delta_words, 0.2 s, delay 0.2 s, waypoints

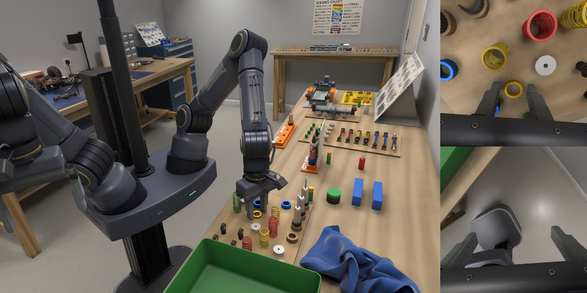R -345 335 426, 1 100 0, -92 1 -40, 110. L 69 566 673, 0 100 0, -83 0 -55, 39. Base. Camera 589, -3 45 89, 100 7 0

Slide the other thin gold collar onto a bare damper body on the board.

R away 1 L down 2 B500500500
